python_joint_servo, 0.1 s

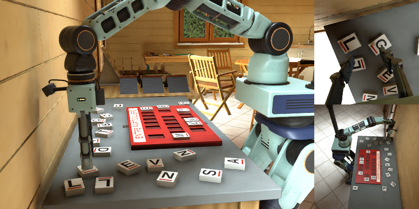R joints -11 62 27 61 -27 64 35, 616 260 60, -2 -1 -100, 4 -100 0, 66. Torso joints 370. Base. Camera 531 994 359, -12 -97 -23, -99 12 0
arm.servo_j([-0.184, 1.084, 0.478, 1.065, -0.467, 1.111, 0.611])
arm.gripper.move(0.066)
torso.move(0.370)
base.move(0.000, 0.000, 0.000)

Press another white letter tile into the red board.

arm.servo_j([-0.260, 1.216, 0.499, 0.807, -0.496, 1.208, 0.439])
